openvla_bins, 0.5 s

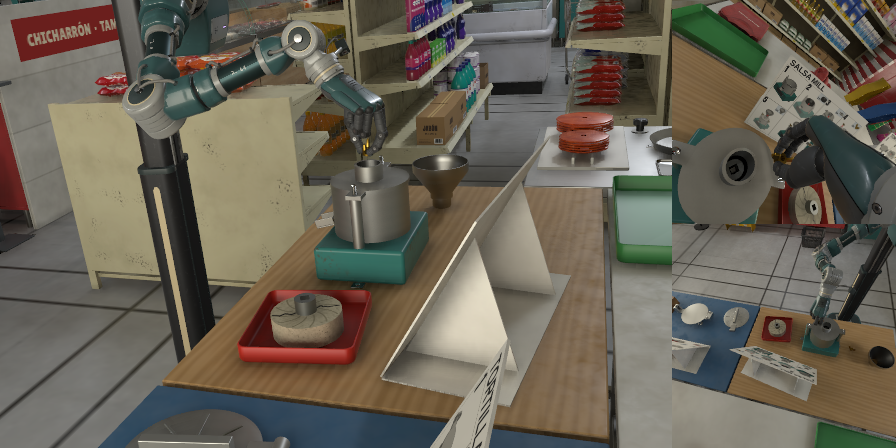R 56 -143 1297, 9 93 37, 85 12 -51, 8, tips 15 36 124, 24 57 125, 5 59 125, -10 43 56, -22 42 51. Base. Camera 588, -9 -93 -36

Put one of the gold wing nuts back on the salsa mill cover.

109 162 113 129 140 132 0 128 128 128 128 128 128 128 128 128 128 128 128 128 128 128 128 128 128
